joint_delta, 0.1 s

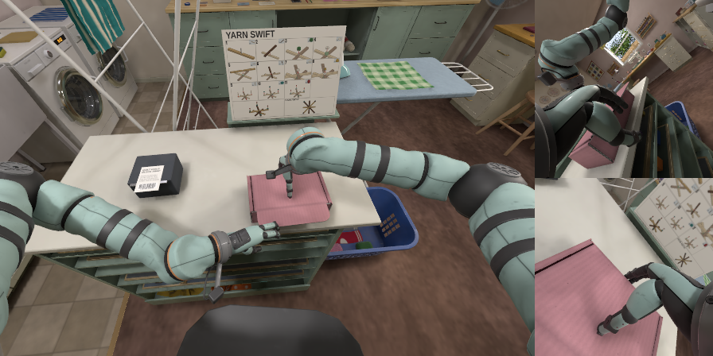R joints 70 35 -69 101 73 -90 94, 487 -24 66, -14 -1 -99, 96 23 -14, 81, tips 14 -9 104, 18 90 104, 3 90 105. L joints 66 54 -106 134 -21 -52 113, 318 20 42, 28 -42 -87, -47 73 -50, 45, tips 12 -11 104, 18 -68 105, 4 -68 105. Torso joints 289. Base. Camera 113 5 551, 62 4 -78, 6 -100 0

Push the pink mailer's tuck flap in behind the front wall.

R500499501494498505493499t499498499i500500500 L499522501497479526506499t500500500i500500501m500500500 B500500500
